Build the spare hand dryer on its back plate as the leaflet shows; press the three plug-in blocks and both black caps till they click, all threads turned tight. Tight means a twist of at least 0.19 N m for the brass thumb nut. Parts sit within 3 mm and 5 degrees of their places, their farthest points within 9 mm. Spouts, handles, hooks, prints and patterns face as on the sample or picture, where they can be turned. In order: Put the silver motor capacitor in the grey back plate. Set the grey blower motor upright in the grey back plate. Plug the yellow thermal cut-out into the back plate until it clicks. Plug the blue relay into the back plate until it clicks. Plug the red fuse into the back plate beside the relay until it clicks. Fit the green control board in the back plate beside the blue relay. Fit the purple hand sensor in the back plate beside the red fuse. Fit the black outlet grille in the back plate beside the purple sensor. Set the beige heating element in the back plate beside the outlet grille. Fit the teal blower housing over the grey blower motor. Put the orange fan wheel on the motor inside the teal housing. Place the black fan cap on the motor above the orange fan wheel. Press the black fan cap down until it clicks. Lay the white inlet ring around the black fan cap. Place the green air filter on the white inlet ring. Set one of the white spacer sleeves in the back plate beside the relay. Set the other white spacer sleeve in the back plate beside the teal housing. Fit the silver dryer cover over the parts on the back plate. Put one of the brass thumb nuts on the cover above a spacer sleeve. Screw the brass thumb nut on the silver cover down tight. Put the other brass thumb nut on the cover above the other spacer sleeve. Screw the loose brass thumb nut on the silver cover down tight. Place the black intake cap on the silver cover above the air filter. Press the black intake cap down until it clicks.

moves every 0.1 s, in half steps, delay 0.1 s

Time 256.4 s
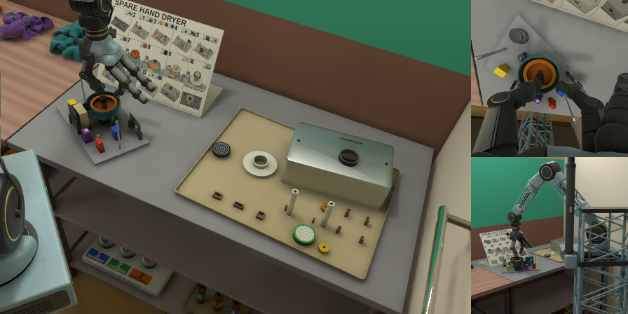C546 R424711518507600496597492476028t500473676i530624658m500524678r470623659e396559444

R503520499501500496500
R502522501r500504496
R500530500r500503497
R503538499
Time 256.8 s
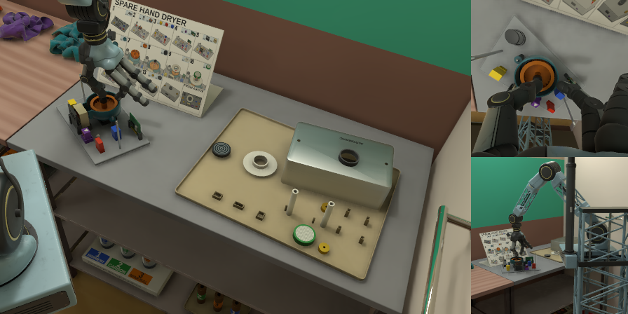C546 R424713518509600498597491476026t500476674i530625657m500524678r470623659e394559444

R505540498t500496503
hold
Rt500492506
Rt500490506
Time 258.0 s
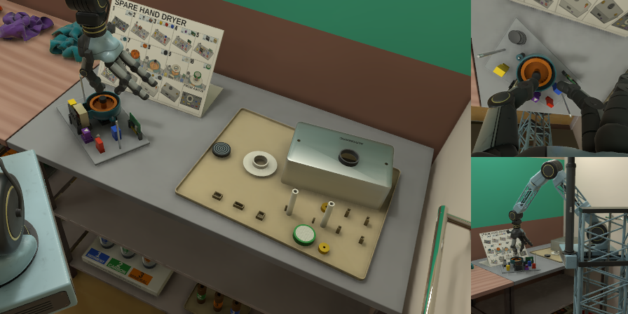C546 R424706518510600497596490475035t500467679i530625657m500524678r470622659e394556441

Rt500505497
hold
R505490498500498500500t500499499m500503500
R510478497500496500500t500494500m500506500
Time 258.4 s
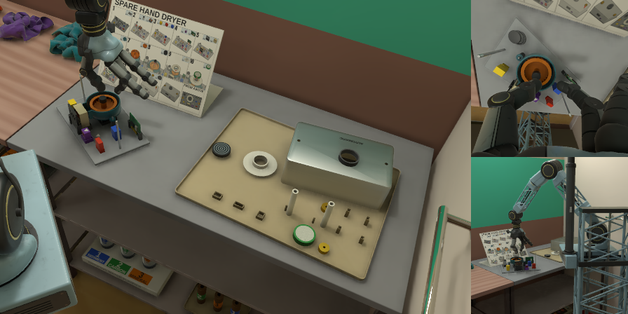C546 R424706518510599497596490476029t500473676i530625657m500524678r470622659e394556441

R529474489499488502500t500491500m500509500
R557484478497476501500t500489500m500511500
R581500470497466503500
R588508468497462503500
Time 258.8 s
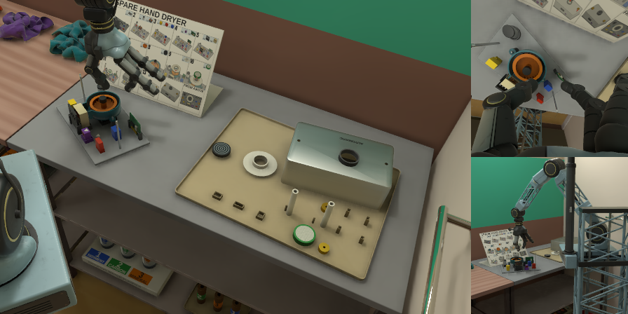C546 R433702515510599497599490487047t500464676i530625657m500534678r470622659e398554438

R589510467497462503500
R588510468497462503500
R588512468499464504500
R588512468499464504500
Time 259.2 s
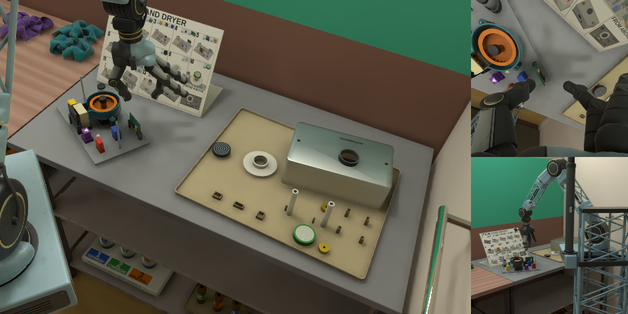C546 R450704509508600498599493515054t500460676i530625657m500538678r470622659e411553436

R588512468499464504500
R588512468497462501500
R588514468497462501500
R586514468499462502500
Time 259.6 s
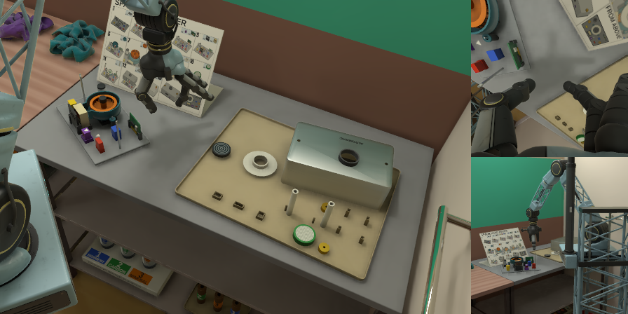C546 R468707503506600498591495541054t500460676i530625657m500538678r470622659e425554434

R589514467499464504500
R589514467499464504500
R588512468499462502500
R588512468499462502500
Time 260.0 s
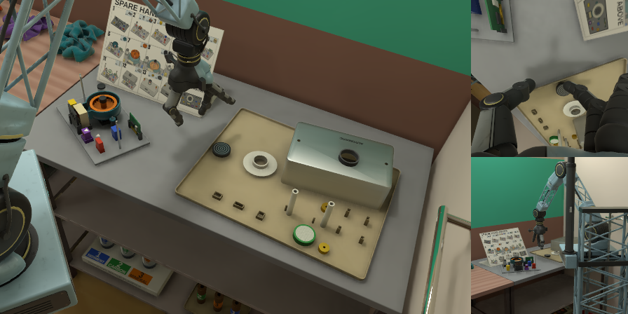C546 R486710496504600498577498564054t500460676i530625657m500538678r470622659e439556432

R586512468499462502500
R586514468499464502500
R588512468499464502500
R586512468499464502500
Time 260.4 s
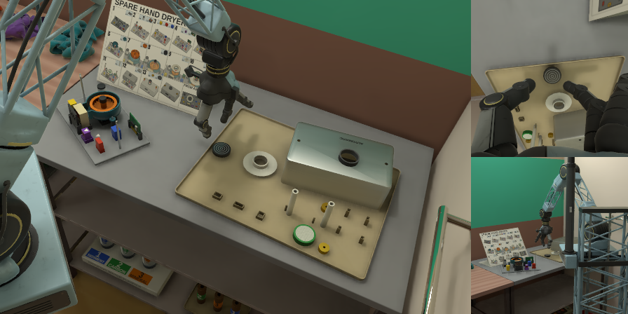C546 R504712490503600499557499582054t500460676i530625657m500538678r470622659e452559428

R588514468501462503500
R588516468501462503500
R589518467501462503500
R588522468501464503500
